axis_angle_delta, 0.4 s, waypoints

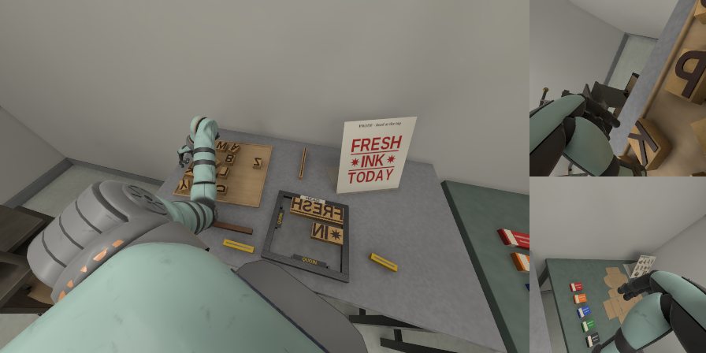R 399 -304 1460, 0 0 -100, 77 -64 0, 81, tips 13 -10 103, 18 89 104, 3 90 105. L 277 583 935, -32 -12 -94, 34 -94 0, 36, tips 13 -6 104, 13 -73 105, 6 -36 62. Base. Head 35 50. Camera 73 45 1472, 49 37 -79, 58 -81 -2

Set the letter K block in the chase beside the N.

right position: 0.0 0.0 0.0
left position: 0.0 0.1 -2.4; gripper: 3.6; thumb: 0.0 0.0 0.0; index: 0.0 0.0 0.0; middle: 0.0 0.0 0.0
base: 0.0 0.0 0.0
head: -0.1 -0.1
